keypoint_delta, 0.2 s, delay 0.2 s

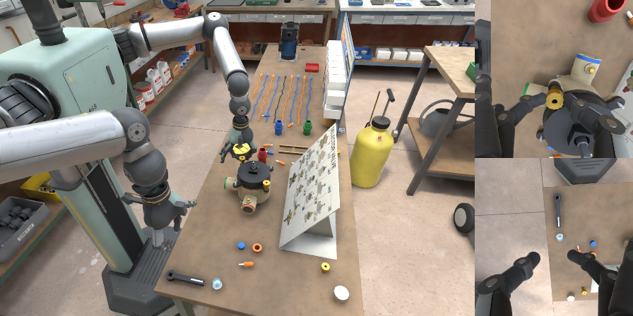R -188 565 373, 1 100 0, 22 0 98, 36, tips 0 -28 145, 23 99 133, 0 26 147, -23 101 131. L -16 704 820, -1 100 0, 100 1 -7, 19, tips 0 21 144, 23 -87 141, 0 -16 145, -23 -77 145. Base. Camera 857, -3 65 76, 100 5 0

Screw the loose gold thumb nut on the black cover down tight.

R500500500501500505499500496t500500500i500504496m500501500r500502498 L500498499485500498515500498t500475488i500500500m500535479r500500500 B500500500
